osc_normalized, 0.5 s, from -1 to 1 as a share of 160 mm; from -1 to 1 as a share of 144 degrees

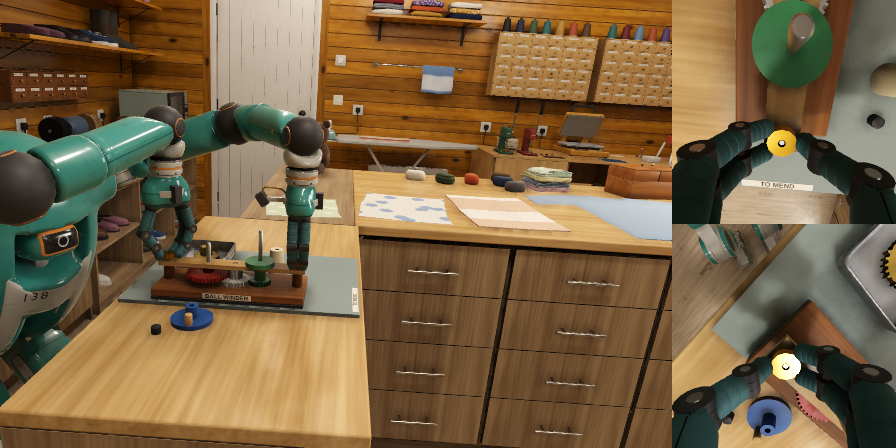R 397 43 968, 0 0 -100, 36 93 -1, 17, tips 0 -18 146, 12 16 147, -12 16 147. L 632 132 966, 0 0 -100, -39 92 0, 17, tips 0 17 146, 12 -16 147, -12 -16 147. Base. Camera 998 -664 1298, -33 90 -28, 93 36 6

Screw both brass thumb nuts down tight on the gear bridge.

[-0.006, 0.005, -0.001, -0.001, 0.000, -0.354, 1.00, 0.000, 0.193, -0.124, 0.000, -0.155, -0.081, 0.000, -0.155, -0.080, 0.013, -0.003, 0.000, 0.000, 0.000, -0.354, 1.00, 0.000, -0.191, -0.106, 0.000, 0.146, -0.069, 0.000, 0.153, -0.069, 0.000, 0.000, 0.000]
